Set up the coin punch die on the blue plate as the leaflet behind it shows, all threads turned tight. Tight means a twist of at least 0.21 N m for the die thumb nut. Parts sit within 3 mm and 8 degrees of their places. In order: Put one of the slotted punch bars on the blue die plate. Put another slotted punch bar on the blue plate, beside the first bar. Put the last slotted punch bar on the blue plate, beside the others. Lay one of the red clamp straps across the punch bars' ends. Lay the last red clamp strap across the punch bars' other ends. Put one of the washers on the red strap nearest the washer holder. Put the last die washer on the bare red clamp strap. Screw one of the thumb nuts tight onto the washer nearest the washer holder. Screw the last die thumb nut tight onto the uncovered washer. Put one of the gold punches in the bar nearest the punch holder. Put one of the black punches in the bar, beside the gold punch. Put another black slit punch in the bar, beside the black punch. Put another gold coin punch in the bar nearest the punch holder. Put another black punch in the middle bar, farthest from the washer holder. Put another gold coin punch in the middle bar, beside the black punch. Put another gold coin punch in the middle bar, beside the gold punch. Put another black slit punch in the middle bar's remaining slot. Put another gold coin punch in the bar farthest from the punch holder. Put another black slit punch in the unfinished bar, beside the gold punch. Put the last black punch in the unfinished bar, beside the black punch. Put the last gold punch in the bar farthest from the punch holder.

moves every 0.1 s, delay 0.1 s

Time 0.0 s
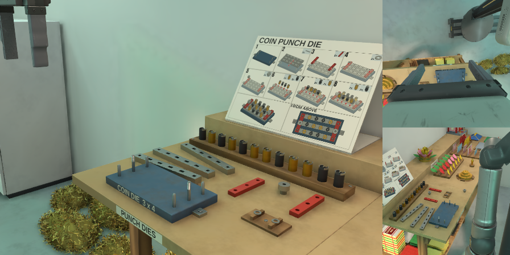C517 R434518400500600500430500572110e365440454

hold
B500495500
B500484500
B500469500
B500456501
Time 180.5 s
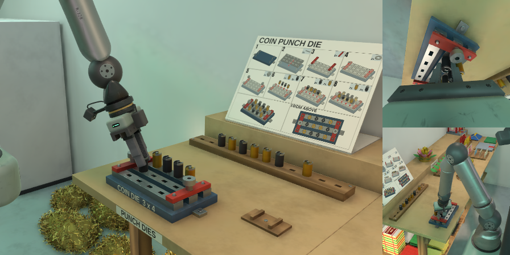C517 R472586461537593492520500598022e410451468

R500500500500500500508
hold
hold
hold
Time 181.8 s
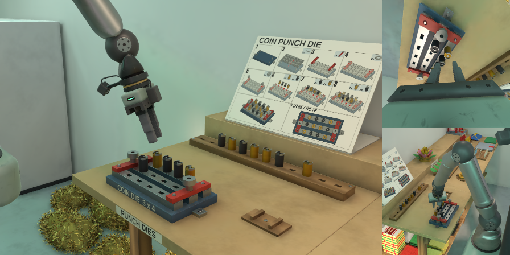C517 R479573467533594493520500598030e403447464

R538503533502499507500e531519518
R539504532502499507500
R538505531502499507500
R538506532502499507500
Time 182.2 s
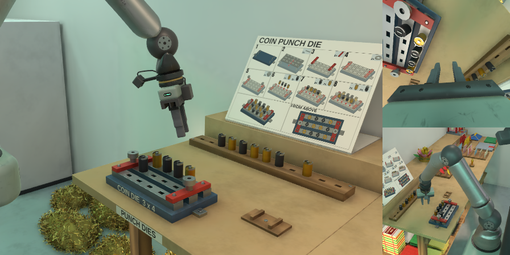C517 R497574483521598496518500598030e416455472

R538507532501499506500
R538508532501498506500
R538508533502498507500
R538508531502499507500
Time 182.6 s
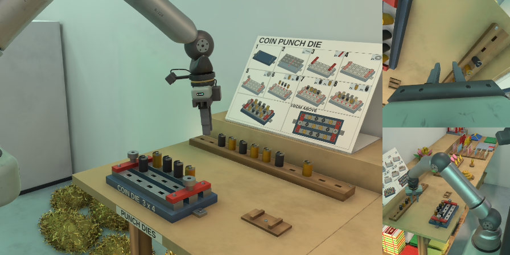C517 R513577497511599498516501599030e431469479

R535509529502499506500
R531509526502499505500
R524508519501499503500
R515507512
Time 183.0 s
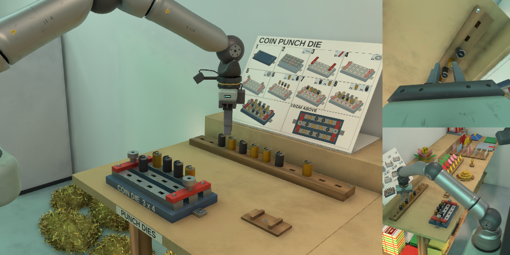C517 R527581510501600499515500599030e446488482

R507504506501500500500
hold
hold
R500499500500500500500
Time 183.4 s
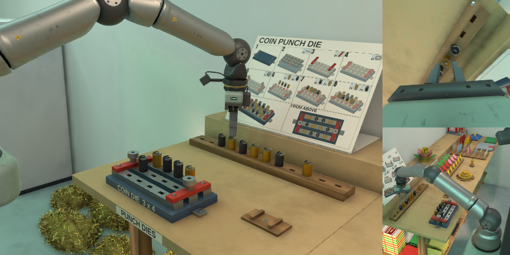C517 R530583512500600500515500599030e450494483

hold
R500500500
R500501500
R500506500
R500512500
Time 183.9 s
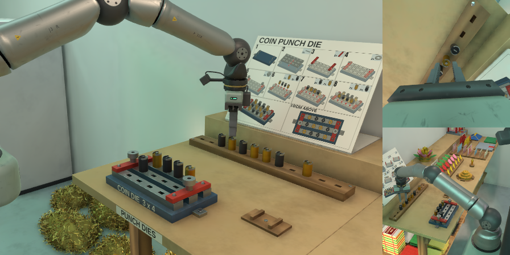C517 R530583512500600500515500599030e450494483

R500514500
R500513500
R501510500
R500507500
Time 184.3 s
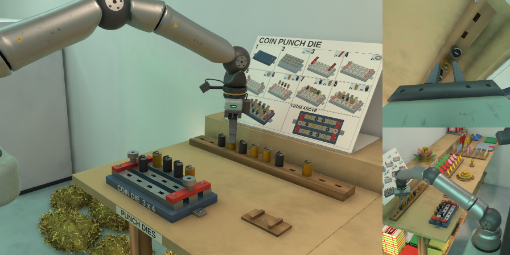C517 R530589512500600500515500599030e451497483

R500503500
hold
hold
R500500500
R500500500500500500470
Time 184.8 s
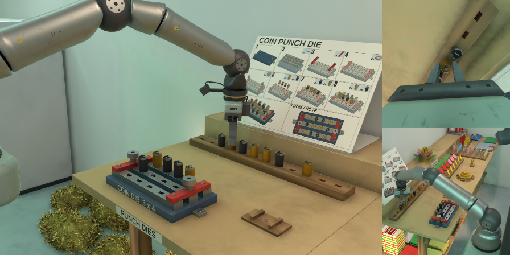C517 R530590512500600500515500599030e451498483

hold
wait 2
R500498500
R500489500
R500478500
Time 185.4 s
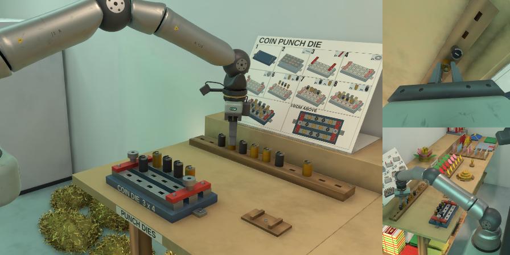C517 R530590512500600500515500599022e451498483

R500470499
R498466497
R489467488
R479471478
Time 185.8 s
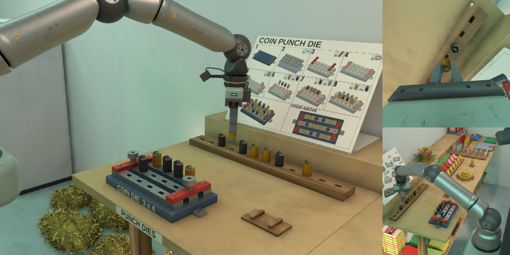C517 R530578511500600500515500599022e449492482

R472477471
R468484467
R466489464
R466492462
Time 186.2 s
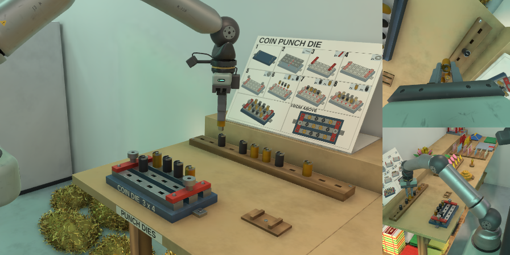C517 R519568499501600500515500599022e439474476

R466495463e475472485
R466497463
R465499463
R466501462
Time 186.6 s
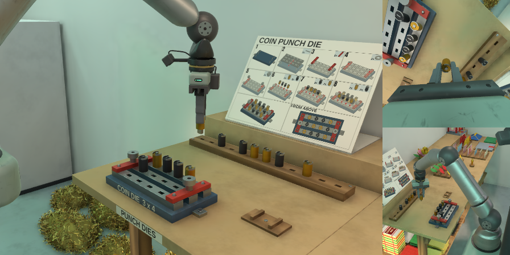C517 R504566483500600500515500599022e428460468

R466503464
R466506464
R467511464
R469516467
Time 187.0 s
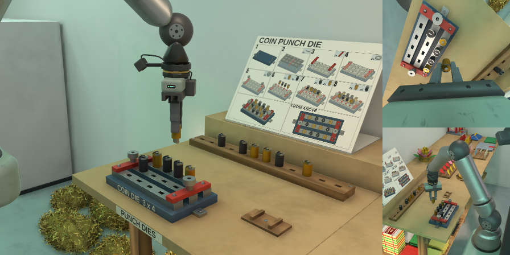C517 R491567468500600500515500599022e419452459

R477521475
R485525484
R493524493
R498518498
